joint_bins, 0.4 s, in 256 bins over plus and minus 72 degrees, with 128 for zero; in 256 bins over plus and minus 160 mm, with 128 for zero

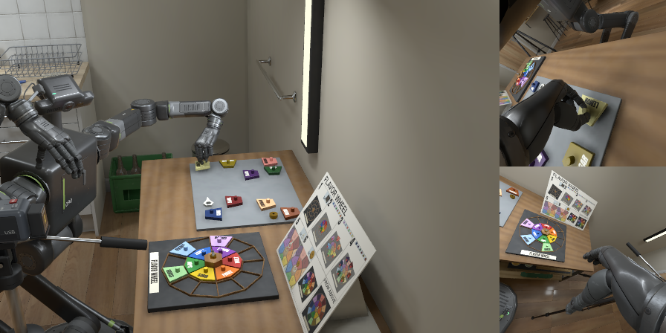R joints 165 64 -80 114 119 -115 58, 265 -272 394, -1 0 -100, 100 0 -1, 96, tips 15 -12 123, 21 106 124, 4 106 125, -13 107 122, -28 104 102. L joints 84 89 -73 70 122 -111 -118, 320 569 44, 0 0 -100, 27 96 0, 0, tips 15 -36 124, 16 -59 125, 6 -44 71, -10 -40 63, -21 -40 57. Torso joints 185. Base. Camera 1083 -1360 997, -26 87 -43, 96 28 -1

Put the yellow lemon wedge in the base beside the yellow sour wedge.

128 128 128 128 128 128 128 255 128 128 128 128 128 128 128 128 128 128 128 128 128 128 128 135 127 138 145 134 130 161 0 128 127 128 128 128 128 128 128 126 128 128 125 128 128 127 128 128 128 128
